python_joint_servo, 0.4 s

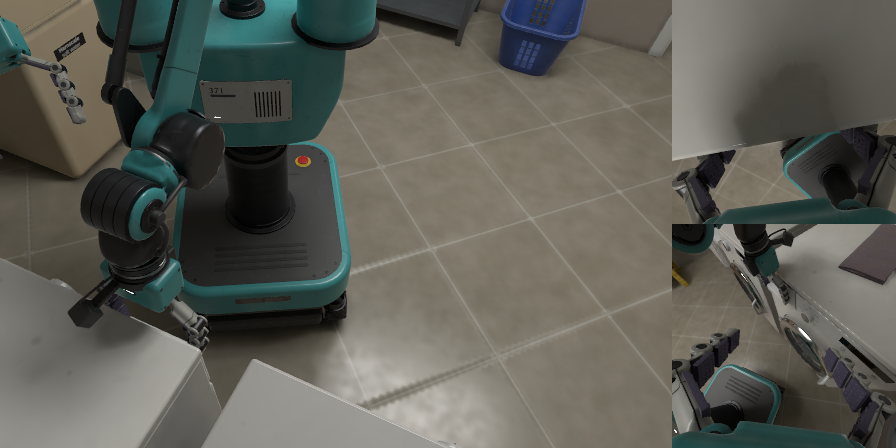R joints 49 14 167 47 82 120, 366 -280 826, 64 37 -68, 24 -93 -28, 116. L joints -28 58 140 0 83 -1, 592 -128 655, 10 -6 -99, -50 -87 0, 116. Torso joints 27. Camera 935 49 1324, -62 11 -78, 11 99 6
right.servo_j([0.849, 0.237, 2.906, 0.821, 1.424, 2.094])
right.gripper.move(0.116)
left.servo_j([-0.497, 1.008, 2.448, 0.004, 1.450, -0.022])
left.gripper.move(0.116)
torso.move(0.027)

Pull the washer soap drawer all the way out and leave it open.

left.servo_j([-0.496, 1.009, 2.448, 0.006, 1.452, -0.021])
left.gripper.move(0.064)
